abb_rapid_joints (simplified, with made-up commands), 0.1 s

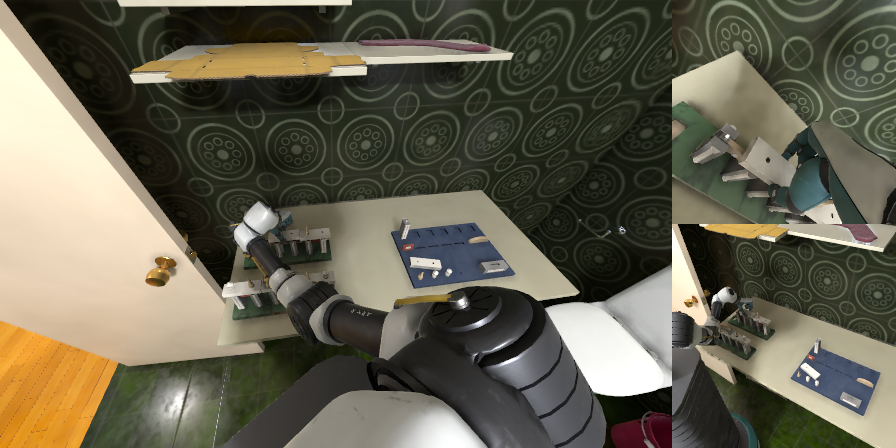R joints 37 -8 57 -37 -69 36, 615 -240 134, -10 -17 -98, 86 -51 0, 20, tips 14 22 124, 14 69 125, 7 45 63, -10 43 56, -22 41 51. Torso joints 461. Base. Head -38 46. Camera 56 -53 764, 55 -43 -72, -62 -79 0
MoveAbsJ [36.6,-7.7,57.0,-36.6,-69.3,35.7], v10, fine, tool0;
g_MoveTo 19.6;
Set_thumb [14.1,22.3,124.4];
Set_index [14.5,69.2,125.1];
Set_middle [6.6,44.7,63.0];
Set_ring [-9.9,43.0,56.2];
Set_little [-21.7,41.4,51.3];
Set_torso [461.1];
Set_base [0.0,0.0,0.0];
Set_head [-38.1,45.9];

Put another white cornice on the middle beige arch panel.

MoveAbsJ [36.5,-7.7,56.3,-36.7,-68.5,36.2], v30, fine, tool0;
g_MoveTo 4.8;
Set_thumb [15.1,40.9,120.3];
Set_index [16.9,53.0,120.5];
Set_middle [6.6,44.7,62.9];
Set_ring [-10.1,42.8,55.9];
Set_little [-21.0,40.5,52.1];
Set_base [-0.1,-0.1,0.0];
